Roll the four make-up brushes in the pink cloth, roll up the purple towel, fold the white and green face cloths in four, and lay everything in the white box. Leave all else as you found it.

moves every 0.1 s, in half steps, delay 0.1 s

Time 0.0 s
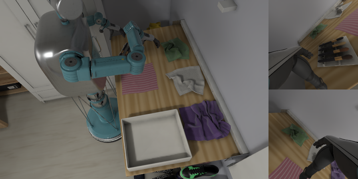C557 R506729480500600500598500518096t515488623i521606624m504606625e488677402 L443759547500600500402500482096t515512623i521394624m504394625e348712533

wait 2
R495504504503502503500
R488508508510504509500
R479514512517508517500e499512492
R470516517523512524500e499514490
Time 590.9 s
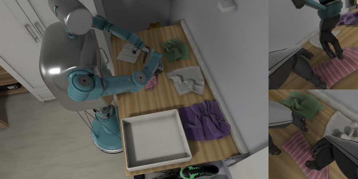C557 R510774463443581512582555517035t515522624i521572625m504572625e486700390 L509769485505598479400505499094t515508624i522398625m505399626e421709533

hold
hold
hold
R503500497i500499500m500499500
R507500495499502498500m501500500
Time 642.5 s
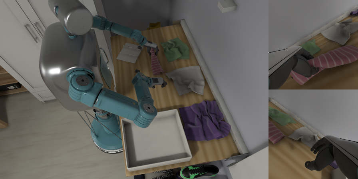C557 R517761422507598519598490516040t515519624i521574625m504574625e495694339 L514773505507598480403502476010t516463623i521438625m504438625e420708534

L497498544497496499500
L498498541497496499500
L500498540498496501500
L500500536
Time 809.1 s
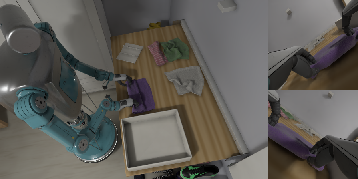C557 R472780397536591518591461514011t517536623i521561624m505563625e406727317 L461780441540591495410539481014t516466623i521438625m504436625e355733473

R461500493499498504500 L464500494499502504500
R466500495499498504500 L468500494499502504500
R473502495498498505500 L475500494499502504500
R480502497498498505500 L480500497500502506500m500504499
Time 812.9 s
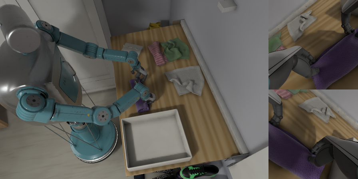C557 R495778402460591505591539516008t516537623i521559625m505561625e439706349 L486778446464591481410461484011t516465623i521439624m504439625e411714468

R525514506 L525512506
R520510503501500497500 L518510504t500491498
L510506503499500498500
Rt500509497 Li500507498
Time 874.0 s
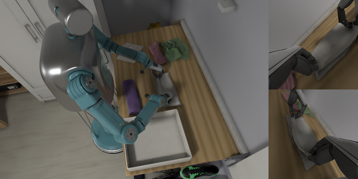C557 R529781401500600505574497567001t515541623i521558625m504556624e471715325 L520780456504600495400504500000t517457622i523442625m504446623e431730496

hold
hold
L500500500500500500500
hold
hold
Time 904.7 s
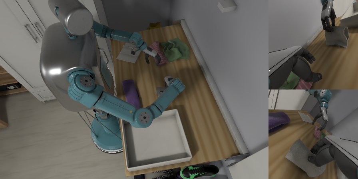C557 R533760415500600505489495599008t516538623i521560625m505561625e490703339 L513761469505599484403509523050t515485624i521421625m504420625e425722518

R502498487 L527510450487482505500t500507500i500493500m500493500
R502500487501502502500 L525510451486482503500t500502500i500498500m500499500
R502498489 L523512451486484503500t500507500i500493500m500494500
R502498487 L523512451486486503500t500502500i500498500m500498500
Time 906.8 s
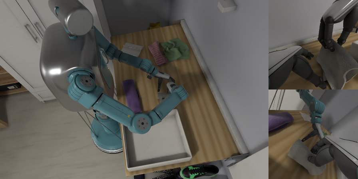C557 R535759404499600505490495599008t516538623i521560625m505561625e488702332 L531773424513587452402504480092t515507625i521400626m504400625e438730480

hold
L501500497499500498500
L501502491499502498500
L503504484499504498500i500499500m500499500
L505506479499506498500
L505510477501506497500
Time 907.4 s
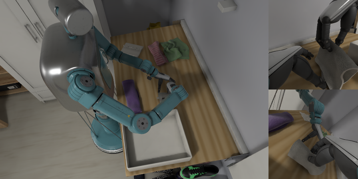C557 R535759404499600505490495599008t516538623i521560625m505561625e488702332 L532774421513586451402505483093t515507625i521399626m504399625e439730478

L503512478501504496500
L501514480
L501516485499502498500e509494497
L502516489e513492502
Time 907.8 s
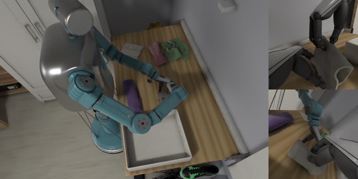C557 R535759404499600505490495599008t516538623i521560625m505561625e488702332 L533777417514586451401507485093t515507625i521399626m504399625e440729476

L502520493e513494502
L500520494e511496500
L501516496e509496501
L502510499
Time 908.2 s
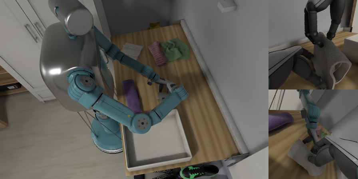C557 R535759404499600505490495599008t516538623i521560625m505561625e488702332 L533781415514586451401507485093t515507625i521399626m504399625e443728476

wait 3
Lt500501500
L500502500
hold
hold
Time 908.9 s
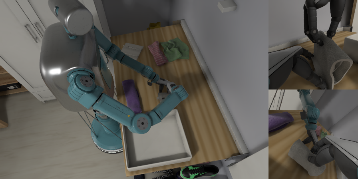C557 R535759404499600505490495599008t516538623i521560625m505561625e488702332 L533781415514586451401507485094t515508624i521399626m504399625e443728476

L500502500t500496501i500503501m500502500
Lt500492502i500505501m500503500
hold
hold
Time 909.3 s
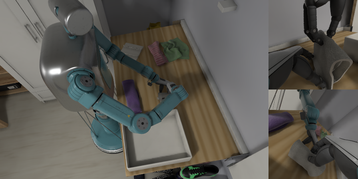C557 R535759404499600505490495599008t516538623i521560625m505561625e488702332 L533782415514586451401507485085t516502626i521403627m504401625e443728476

L500502500t500499500
Lt499501500i500499500
Lt499503499i500498499m500499500
hold
Lt499503499i500498499
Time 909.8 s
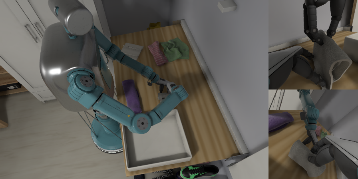C557 R535759404499600505490495599008t516538623i521560625m505561625e488702332 L533782415514586451401507485086t516503626i521402626m504401625e443728476

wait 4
L500502500
Lt500501500
L500502500
hold
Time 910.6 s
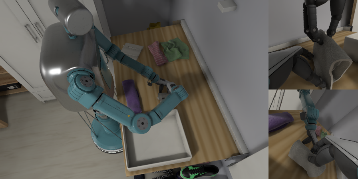C557 R535759404499600505490495599008t516538623i521560625m505561625e488702332 L533782415514586451401507485089t516505625i521401626m504401625e443728476

L500502500
hold
hold
L499502498
hold
L500502500
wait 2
R499496504 L499502503
R499492509 L499502504
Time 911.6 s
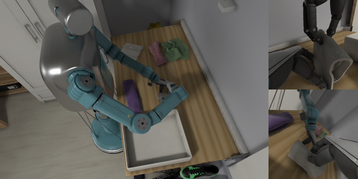C557 R535759404499600505490495599008t516538623i521560625m505561625e488702332 L533782415514586451401507485089t516505625i521401626m504401625e443728476

R497488516 L498502507
R497488520499498498500 L499502509
R495490523e509492507 L498502511
R495492523 L497502516
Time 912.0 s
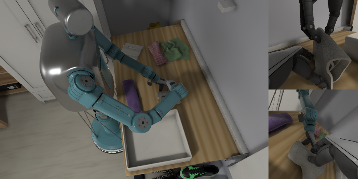C557 R534757407500600505489495599008t516538623i521560625m505561625e489701334 L533782417514586451401507485089t517505625i521401626m504401625e442728477

R497494522 L497502516
R496498525 L497502516
R496500525 L496502518
R497500522 L497502522
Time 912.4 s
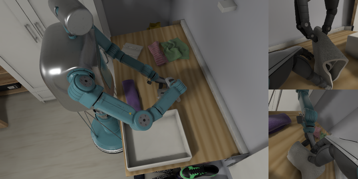C557 R533756412500600505489495599008t516538623i521560625m505561625e490701336 L532782420514586451401507485089t517505625i521401626m504401625e441729480

R495500523 L497502522
R496500525 L496502525
R496500525 L495502527
R496500525 L495500527
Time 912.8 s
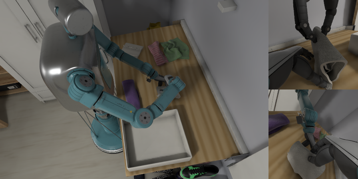C557 R532757417500600505489495599008t516538623i521560625m505561625e491702340 L531782425514586451401507485089t517506625i521401626m504401625e440729484

R495500523 L494502530
R495500523 L494502530
R497502520 L496502525
R499502515 L499502520
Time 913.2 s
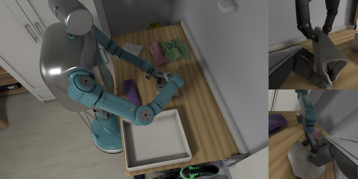C557 R531757422500600505489495599008t516538623i521560625m505561625e492702343 L530782431514586451401507485089t517506625i521401626m504401625e438729489

L498500511
hold
L500502500
hold
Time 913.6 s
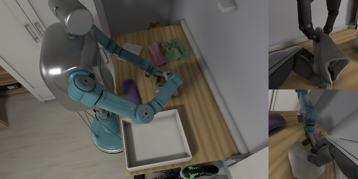C557 R531757423500600505489495599008t516538623i521560625m505561625e492702344 L530782433514586451401507485090t517506625i521401626m504401625e438729490

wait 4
R499490498500502500500 L499492504500502500500t498496500i500502500m500501500
R501480496 L500482511499502503500t498491501i500505501m500503500
R502468493500506500500 L498470518495502504500t498484502i500510502m500506500
R500464489501508502500 L495466523492502503500t500477501i499515502m500509500
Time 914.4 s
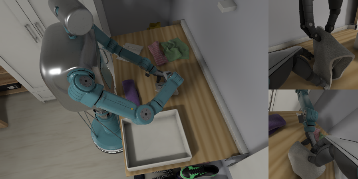C557 R531754423500600505490495599008t516538623i521560625m505561625e492701342 L530780434512586450401506486081t516500626i521404626m504403625e438728494

R500464487501510502500 L495468527494502500500t500480500i499513501
R500468489500514500500 L494472532494500500500t500490499i500507500
R503470490500518500500 L491476535492496501500t499517498i501490498m500501500
R503472490500520500500 L489478536490494501500t499510498i501499498m500507500
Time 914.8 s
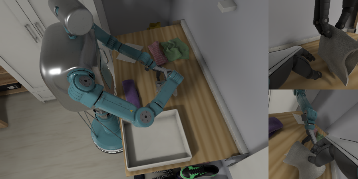C557 R532747421500600505499495600008t515538623i521560625m505561625e492699337 L528773440511583446401504486051t516480626i521418627m504410625e436727501

R503472490500520500500 L488482536489492500500t500510498i500497498m500502500e477496536
R503474490500522500500 L486482537489490498500t500506499i500496499m500502500
R503476490500526500500e498486477 L483484536489488498500t500500499i500499500m500502500
R503476490500528500500 L484486531489488498500t500495500i500505500m500505500
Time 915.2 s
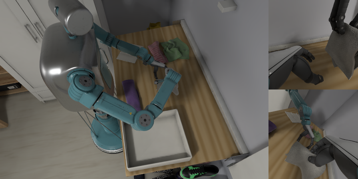C557 R532742419501600505515495599008t515538623i521560624m505561625e491697332 L526769447515579440402504479067t515494625i521411625m504414625e430726508

R502478493500528500500 L484486527489488498500t500495500i500504500
R502480495500528500500 L487486522489488498500t500495500i500504500m500505500
R503482497500528500500 L486486515487488498500t500496500i500505500
R501482497500528500500 L488486508489488498500t500496500m500504500
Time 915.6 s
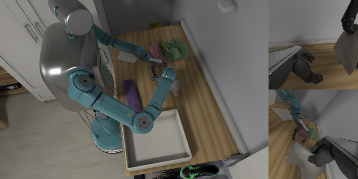C557 R533737417502600505534495594007t514538623i521560624m505561625e490696329 L523766452522573436404503471056t515488624i521416626m504419626e423727509

R502484499500528500500 L489486504489488498500t500496500i500505500
R503484501500528500500 L487486500488488496500t500498500i500501500
R504484501500530500500 L487486498488488496500t500491499i500506499m500504499
R504484501500532500500 L486486497488488496500t500497500i500505500m500504500
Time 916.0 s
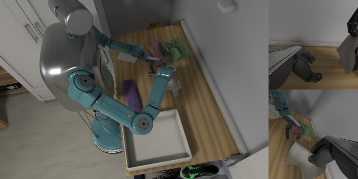C557 R534734417503600504553495585007t513538623i521560624m505561625e490696329 L520763453530567432408502462048t515485624i521421626m504422626e416730507

R504486501500532500500 L486486497486488497500i500502500m500502500
R505488502500532500500 L487486498486486497500t500493499i500505499m500503499
R505488502500534500500 L485486499488486496500t500500501i500501500m500501500
R505490502500534500500 L485488499487486494500t500494499i500505499m500503499
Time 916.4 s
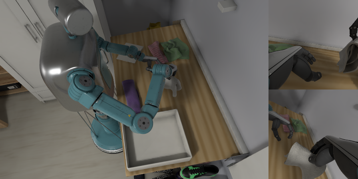C557 R535731417504600504571495570007t513538623i521560624m505561625e490698332 L518760453538559429412500453036t515478624i521427625m504427625e409732501

R504492501500528500500i499490497 L487490498490490495500t500501501i500500501m500501501
R504496501500520500500 L489494498492492496500t500496499i500502500m500501500
Lt500502501i500499501
R500498500 Lt500502500
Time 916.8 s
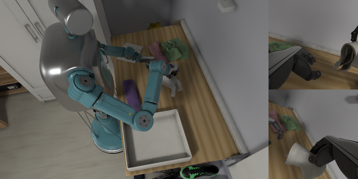C557 R536729417504600503583495556007t512538623i521559625m505561625e491699334 L515758452545553428415500447033t515476624i521428625m504428625e404733497

Ri500490496m500493497
Lt500501500
hold
R500500500500502500500
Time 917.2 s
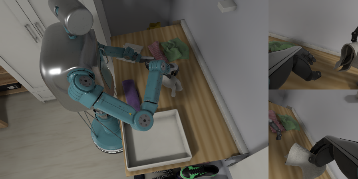C557 R536729417504600503583495556007t512538623i521559624m505561625e491699334 L515758452545553428415500447036t515479624i521428626m504428625e404733497

hold
hold
hold
hold
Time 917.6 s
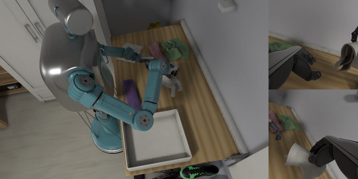C557 R536729417504600503583495555007t512538623i522559624m505561625e491699334 L515758452545553428415500447036t515479624i521428626m504428625e404733497

hold
hold
hold
hold
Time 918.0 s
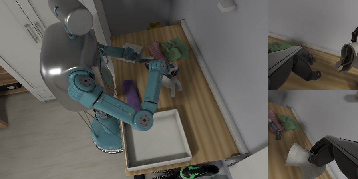C557 R536729417504600503583495555007t512538623i522559624m505561625e491699334 L515758452545553428415500447036t515479624i521428626m504428625e404733497

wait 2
L499488492501492497500i500501500
L498478482504482492500t500499500i500502500
L496468472505474490500t500495499i500504499m500501500e466514400
L496468472507470491500t500499500i500501500e469506396
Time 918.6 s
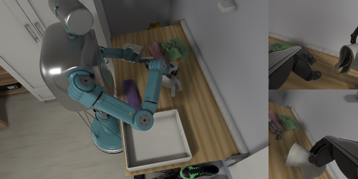C557 R536729417504600503583495555007t512538623i522559624m505561625e491699334 L515754449554553434421505438034t515478624i521430626m504428625e400735484

L498478482504478494500e486502450
Le506500517
Le519500559
Le525496570
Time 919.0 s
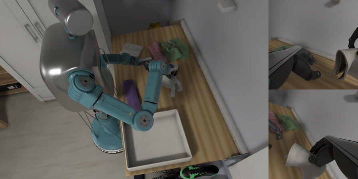C557 R536729417504600503583495555007t512538623i522559624m505561625e491699334 L515751447562552441428508431033t515477624i521429626m504429625e400736483

L500500500e529492570
L501498496502498499500t500499500i500501500e531492557
L501492485503488497500m500501501e518500508
L499486473504480492500m500499501e506508464
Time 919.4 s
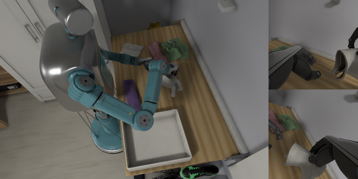C557 R536729417504600503583495555007t512538623i522559624m505561625e491699334 L516750446564552444430509429032t515477624i521430626m504429625e405735492

L501484466504478492500t500499500m500501500e505508449
L502488465504482494500e514506457
L504492469503486497500e522504473
L506500470503492497500m500501500e526502482
